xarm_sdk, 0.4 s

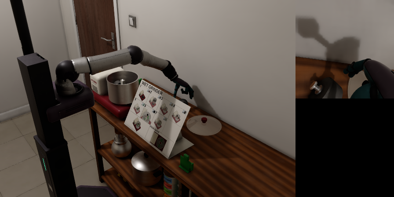R 752 -129 99, -17 -19 -97, 77 -64 -1, 93, tips 15 -7 124, 23 100 125, 7 101 126, -10 40 67, -21 39 60. Base. Camera -466 -1304 1054, 54 68 -50, 77 -63 -3
arm.set_servo_cartesian([751.9, -128.9, 98.9, -179.5, 14.9, 50.5])
arm.set_gripper_position(819)
arm.move_thumb(15.3, -6.9, 124.4)
arm.move_index(23.4, 100.3, 125.4)
arm.move_middle(6.6, 100.8, 125.6)
arm.move_ring(-10.1, 39.7, 66.7)
arm.move_little(-21.4, 39.3, 59.7)
base.move(0.0, 0.0, 0.0)

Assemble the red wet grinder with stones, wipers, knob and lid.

arm.set_servo_cartesian([751.6, -129.7, 48.5, -179.7, 14.9, 50.5])
arm.set_gripper_position(821)
arm.move_thumb(15.2, -7.4, 124.0)
arm.move_middle(6.7, 101.4, 124.8)
arm.move_ring(-10.1, 39.8, 66.5)
arm.move_little(-21.3, 39.4, 59.8)
base.move(-0.1, -0.2, 0.0)
